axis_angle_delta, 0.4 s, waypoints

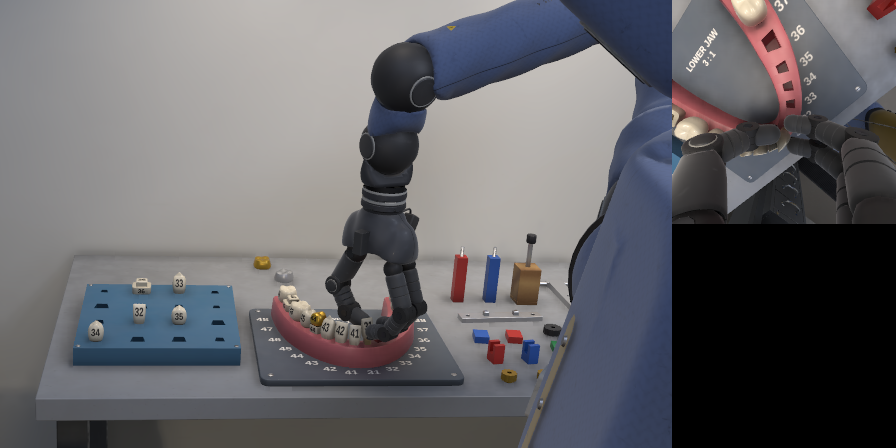R 420 -516 857, 2 0 -100, -93 37 -1, 5, tips 0 -16 159, 15 9 159, -15 15 161. Base. Camera 94 777 1420, 27 -92 -30, -95 -31 7

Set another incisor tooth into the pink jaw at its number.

position: 0.0 0.0 -1.1; rotation: -0.91 -0.35 -0.22 0.1; gripper: 0.0; thumb: 0.0 0.3 -0.2; index: 0.0 0.0 0.0; middle: 0.0 -0.5 -0.2
base: 0.0 0.0 0.0
